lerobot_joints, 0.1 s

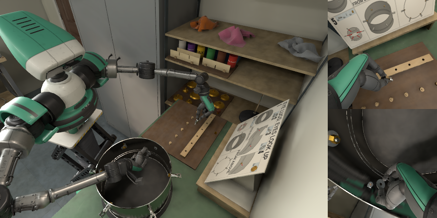R joints 93 65 -110 116 123 -29 126, 439 -56 113, 21 98 0, 1 -1 -100, 11, tips 17 28 107, 18 64 108, 6 44 68, -10 42 60, -22 40 54. L joints 81 32 -63 49 82 -77 6, 635 229 124, -32 -21 -92, -93 23 28, 0, tips 15 -34 125, 17 -49 125, 7 -45 63, -10 -42 56, -22 -42 51. Torso joints 345. Base. Camera 659 -493 833, -23 70 -68, 95 31 0
{"right_j1.pos": 92.6, "right_j2.pos": 64.8, "right_j3.pos": -109.6, "right_j4.pos": 116.5, "right_j5.pos": 123.4, "right_j6.pos": -29.3, "right_j7.pos": 125.7, "right_grip.pos": 11, "right_thumb_x.pos": 16.6, "right_thumb_y.pos": 28.3, "right_thumb_z.pos": 106.6, "right_index_x.pos": 17.6, "right_index_y.pos": 64.3, "right_index_z.pos": 107.6, "right_middle_x.pos": 6.1, "right_middle_y.pos": 44.0, "right_middle_z.pos": 67.5, "right_ring_x.pos": -9.8, "right_ring_y.pos": 41.7, "right_ring_z.pos": 59.7, "right_little_x.pos": -21.7, "right_little_y.pos": 39.9, "right_little_z.pos": 54.3, "left_j1.pos": 80.8, "left_j2.pos": 32.2, "left_j3.pos": -63.3, "left_j4.pos": 49.3, "left_j5.pos": 82.4, "left_j6.pos": -77.3, "left_j7.pos": 6.5, "left_grip.pos": 0, "left_thumb_x.pos": 14.9, "left_thumb_y.pos": -34.2, "left_thumb_z.pos": 124.7, "left_index_x.pos": 17.0, "left_index_y.pos": -49.2, "left_index_z.pos": 124.8, "left_middle_x.pos": 6.7, "left_middle_y.pos": -44.7, "left_middle_z.pos": 63.1, "left_ring_x.pos": -9.8, "left_ring_y.pos": -42.3, "left_ring_z.pos": 56.1, "left_little_x.pos": -21.8, "left_little_y.pos": -41.5, "left_little_z.pos": 50.8, "t1.pos": 345.0, "forward.pos": 0.0, "left.pos": 0.0, "turn_left.pos": 0.0}

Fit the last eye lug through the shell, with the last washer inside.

{"right_j1.pos": 92.6, "right_j2.pos": 64.9, "right_j3.pos": -109.6, "right_j4.pos": 116.5, "right_j5.pos": 123.5, "right_j6.pos": -29.3, "right_j7.pos": 125.6, "right_grip.pos": 8, "right_thumb_x.pos": 16.2, "right_thumb_y.pos": 29.2, "right_thumb_z.pos": 105.8, "right_index_x.pos": 18.6, "right_index_y.pos": 60.3, "right_index_z.pos": 105.6, "right_middle_x.pos": 6.1, "right_middle_y.pos": 44.0, "right_middle_z.pos": 67.6, "right_ring_x.pos": -9.9, "right_ring_y.pos": 41.7, "right_ring_z.pos": 59.7, "right_little_x.pos": -21.4, "right_little_y.pos": 39.9, "right_little_z.pos": 54.5, "left_j1.pos": 83.1, "left_j2.pos": 26.1, "left_j3.pos": -61.5, "left_j4.pos": 36.5, "left_j5.pos": 87.1, "left_j6.pos": -86.8, "left_j7.pos": 9.3, "left_grip.pos": 0, "left_thumb_x.pos": 18.4, "left_thumb_y.pos": -51.0, "left_thumb_z.pos": 119.5, "left_index_x.pos": 18.0, "left_index_y.pos": -42.1, "left_index_z.pos": 121.8, "left_middle_x.pos": 6.7, "left_middle_y.pos": -44.8, "left_middle_z.pos": 63.0, "left_ring_x.pos": -9.9, "left_ring_y.pos": -42.5, "left_ring_z.pos": 55.9, "left_little_x.pos": -21.1, "left_little_y.pos": -40.7, "left_little_z.pos": 51.4, "t1.pos": 345.0, "forward.pos": 0.0, "left.pos": -0.1, "turn_left.pos": 0.0}
